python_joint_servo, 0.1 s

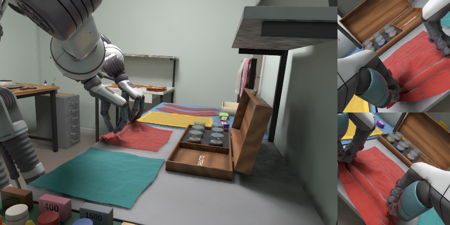R joints 84 29 -119 131 16 -88 114, 411 13 834, -1 0 -100, 100 7 -1, 0, tips 20 48 153, 31 69 155, 6 68 155. L joints 45 66 -73 133 15 -57 62, 448 187 835, 0 -1 -100, -95 32 0, 0, tips 20 -49 153, 30 -59 154, 6 -63 155. Torso joints 541. Camera 648 -844 1096, -3 98 -22, 100 5 6
right.servo_j([1.466, 0.507, -2.081, 2.288, 0.284, -1.535, 1.982])
right.gripper.move(0.000)
right.move_thumb(0.020, 0.048, 0.153)
right.move_index(0.031, 0.069, 0.155)
right.move_middle(0.006, 0.068, 0.155)
left.servo_j([0.781, 1.145, -1.270, 2.315, 0.269, -0.990, 1.083])
left.gripper.move(0.000)
left.move_thumb(0.020, -0.049, 0.153)
left.move_index(0.030, -0.059, 0.154)
left.move_middle(0.006, -0.063, 0.155)
torso.move(0.541)

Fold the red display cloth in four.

right.servo_j([1.438, 0.501, -2.062, 2.283, 0.290, -1.588, 2.025])
right.gripper.move(0.047)
right.move_thumb(0.020, 0.021, 0.153)
right.move_index(0.031, 0.094, 0.155)
right.move_middle(0.006, 0.088, 0.155)
left.move_thumb(0.025, -0.082, 0.138)
left.move_index(0.028, -0.039, 0.144)
left.move_middle(0.007, -0.052, 0.148)
